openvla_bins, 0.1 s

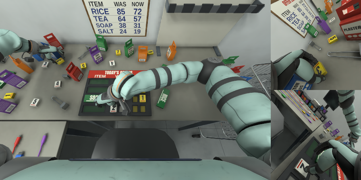R -130 72 472, -5 45 89, -100 -5 -4, 49, tips 14 8 105, 18 69 106, 3 70 105. L -448 -178 608, 0 45 89, -65 68 -34, 32, tips 11 -13 104, 17 -58 105, 3 -58 105. Base. Head 0 54. Camera 503, 0 -45 -89

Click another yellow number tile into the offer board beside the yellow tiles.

135 108 118 128 132 139 156 128 128 128 128 128 128 128 128 128 135 126 113 128 133 138 55 128 128 128 128 128 128 128 128 128 128 128 128 128 128
